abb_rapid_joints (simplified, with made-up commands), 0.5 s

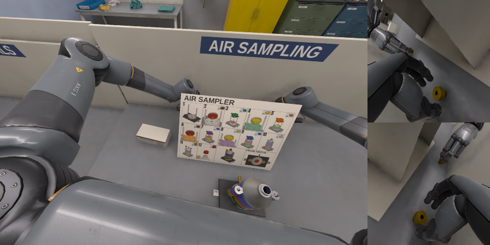R joints 58 67 -81 64 -40 58 71, 601 -285 43, 15 0 -99, -1 100 0, 46, tips 17 15 124, 26 78 125, 6 78 125, -13 40 67. L joints 90 43 -120 84 -5 18 61, 589 -12 44, 35 -7 -93, 18 98 0, 46, tips 17 -15 123, 26 -78 124, 6 -78 124, -13 -40 66. Torso joints 722. Base. Camera 122 14 586, 57 12 -81, 20 -98 0
T_ROB_R: MoveAbsJ [57.9,66.7,-81.4,63.5,-39.7,58.4,71.3], v10, fine, tool0;
T_ROB_R: g_MoveTo 46.2;
T_ROB_R: Set_thumb [17.0,15.2,123.7];
T_ROB_R: Set_index [26.4,78.0,124.9];
T_ROB_R: Set_middle [5.6,77.7,125.1];
T_ROB_R: Set_ring [-13.1,40.2,66.5];
T_ROB_L: MoveAbsJ [90.2,42.9,-120.4,84.1,-5.1,18.0,60.7], v10, fine, tool0;
T_ROB_L: g_MoveTo 46.0;
T_ROB_L: Set_thumb [16.5,-15.3,123.2];
T_ROB_L: Set_index [26.4,-77.8,124.3];
T_ROB_L: Set_middle [5.6,-77.8,124.5];
T_ROB_L: Set_ring [-13.1,-40.3,66.5];
Set_torso [721.6];
Set_base [0.0,0.0,0.0];

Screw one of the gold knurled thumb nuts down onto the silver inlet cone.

T_ROB_R: MoveAbsJ [56.4,64.6,-81.5,61.1,-39.3,57.8,69.2], v40, fine, tool0;
T_ROB_R: g_MoveTo 45.9;
T_ROB_R: Set_thumb [16.8,14.8,123.6];
T_ROB_R: Set_index [26.6,78.3,124.9];
T_ROB_R: Set_middle [5.6,77.6,125.1];
T_ROB_R: Set_ring [-13.1,40.2,66.6];
T_ROB_L: MoveAbsJ [87.0,41.4,-119.4,81.8,-5.1,17.5,58.9], v50, fine, tool0;
T_ROB_L: g_MoveTo 46.2;
T_ROB_L: Set_thumb [16.4,-15.0,123.3];
T_ROB_L: Set_index [26.0,-78.0,124.4];
T_ROB_L: Set_middle [5.6,-78.0,124.5];
T_ROB_L: Set_ring [-13.1,-40.4,66.5];
